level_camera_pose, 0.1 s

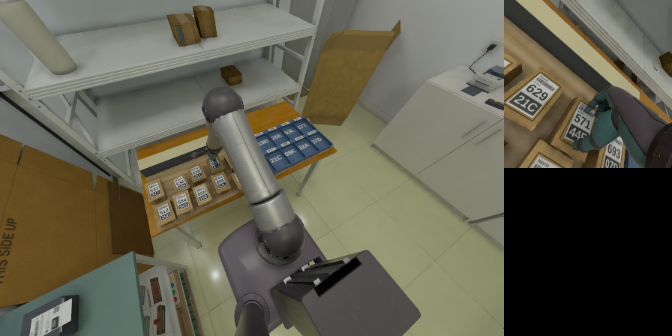R -222 785 577, 6 99 -11, -51 12 85, 42, tips 13 -2 124, 16 65 125, 6 44 74, -10 40 66, -22 39 59. Base. Camera 1619, 0 83 56, 100 0 0
R444696394506599489449512585042t500500500i500500500m500500500r500500500l500500500 B500500500

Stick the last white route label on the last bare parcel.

R446694393502600498448503585035t502512500i499506501
